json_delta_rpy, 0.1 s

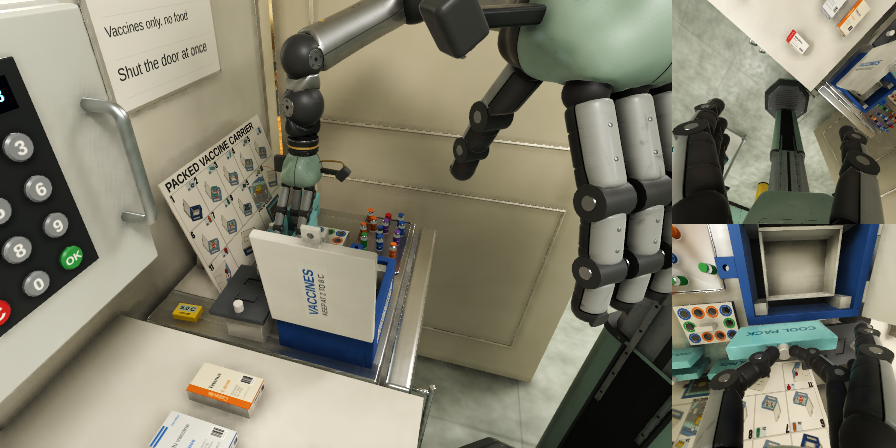R 446 -443 204, 6 8 -99, 56 83 10, 10, tips 0 -14 144, 23 84 143, 0 13 146, -23 84 143. L 407 61 526, 0 0 -100, 0 -100 0, 126, tips 0 76 145, 23 -74 147, 0 -74 147, -23 -74 147. Base. Camera 595 230 665, -26 -78 -57, -95 31 1

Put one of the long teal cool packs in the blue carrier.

{"right": {"position": {"x": -3.4, "y": 20.6, "z": 2.3}, "rotation": {"roll": 0.4, "pitch": -0.2, "yaw": -0.2}, "grip": 0.00}}
